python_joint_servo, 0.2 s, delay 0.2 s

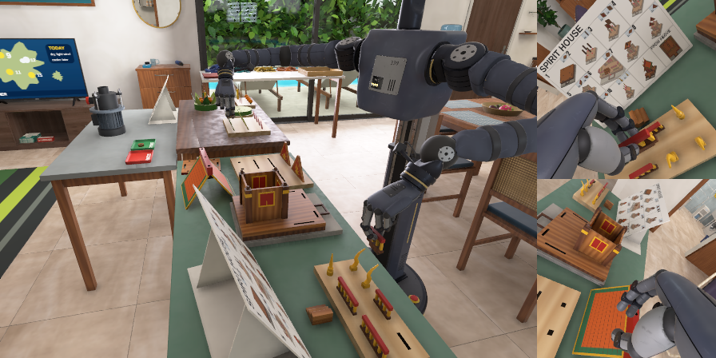R joints 66 77 -66 86 117 -70 -61, 500 -420 302, 0 0 -100, 45 89 1, 23, tips 15 28 124, 24 65 125, 6 65 125, -10 40 66, -22 39 59. L joints 48 78 -67 112 58 -42 26, 496 346 198, 1 1 -100, -96 30 -1, 5, tips 15 -36 124, 24 -55 125, 6 -56 125, -10 -42 56, -22 -42 51. Torso joints 766. Base. Camera 1028 725 632, -47 -76 -44, -85 52 1
right.servo_j([1.152, 1.351, -1.152, 1.506, 2.040, -1.220, -1.066])
right.gripper.move(0.023)
right.move_thumb(0.015, 0.028, 0.124)
right.move_index(0.024, 0.065, 0.125)
right.move_middle(0.006, 0.065, 0.125)
right.move_ring(-0.010, 0.040, 0.066)
right.move_little(-0.022, 0.039, 0.059)
left.servo_j([0.835, 1.353, -1.173, 1.956, 1.011, -0.725, 0.459])
left.gripper.move(0.005)
left.move_thumb(0.015, -0.036, 0.124)
left.move_index(0.024, -0.055, 0.125)
left.move_middle(0.006, -0.056, 0.125)
left.move_ring(-0.010, -0.042, 0.056)
left.move_little(-0.022, -0.042, 0.051)
torso.move(0.766)
base.move(0.000, 0.000, 0.000)

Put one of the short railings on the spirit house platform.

right.gripper.move(0.022)
right.move_thumb(0.016, 0.027, 0.124)
right.move_index(0.023, 0.065, 0.125)
right.move_ring(-0.010, 0.040, 0.065)
right.move_little(-0.021, 0.039, 0.059)
left.servo_j([0.849, 1.211, -1.185, 2.179, 0.751, -0.970, 0.791])
left.gripper.move(0.000)
left.move_thumb(0.017, -0.056, 0.116)
left.move_index(0.022, -0.045, 0.121)
left.move_middle(0.005, -0.046, 0.120)
left.move_ring(-0.010, -0.043, 0.055)
left.move_little(-0.021, -0.042, 0.051)
